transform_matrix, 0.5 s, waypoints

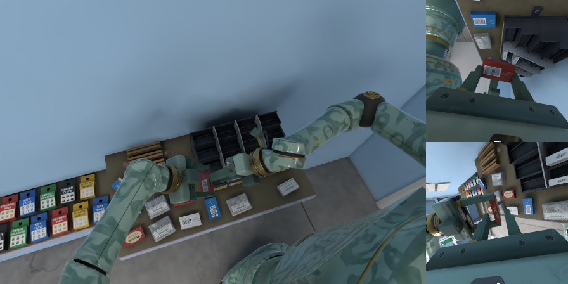R 392 105 191, 37 62 -69, -18 -69 -71, 32. L 406 135 171, -16 -69 -70, 91 -38 17, 63. Base. Camera 183 276 869, 40 -28 -87, -53 -85 3
right matrix: 0.913 -0.175 0.369 0.392 -0.382 -0.685 0.620 0.105 0.144 -0.707 -0.692 0.191; gripper: 0.032
left matrix: 0.383 0.910 -0.161 0.406 0.615 -0.381 -0.691 0.135 -0.690 0.166 -0.705 0.171; gripper: 0.063
base: 0.000 0.000 0.000

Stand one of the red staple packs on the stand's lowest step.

right matrix: 0.911 -0.164 0.378 0.404 -0.377 -0.700 0.606 0.127 0.165 -0.695 -0.700 0.170
left gripper: 0.061
